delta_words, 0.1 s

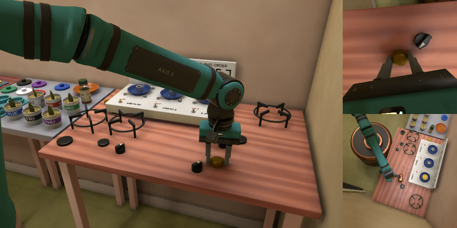R 125 506 636, 0 100 0, -99 0 16, 43. Camera 522, -1 48 88, 100 2 0

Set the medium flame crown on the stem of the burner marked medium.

R right 0 tipaway 0 close 10
